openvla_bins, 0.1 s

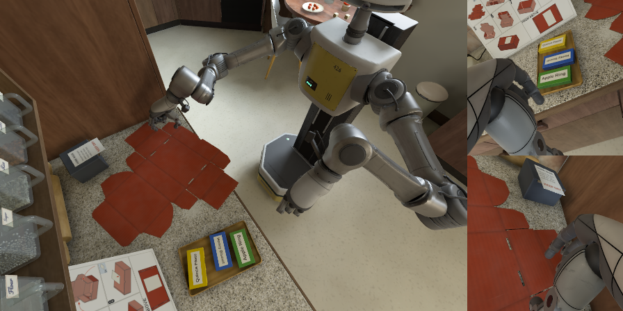R -273 -112 846, -3 56 83, -99 8 -9, 40, tips 13 14 129, 16 93 134, 7 47 80, -11 44 71. L 169 134 614, 2 46 89, 73 -62 30, 45, tips 11 -5 134, 16 -85 126, 6 -47 80, -11 -43 71. Base. Camera 1647, 0 -52 -85

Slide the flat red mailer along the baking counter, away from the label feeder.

121 130 127 128 135 129 69 128 131 128 128 125 126 128 128 128 128 128 128 109 123 137 129 126 123 82 128 125 125 127 127 128 128 128 128 128 128 128 128 128 128
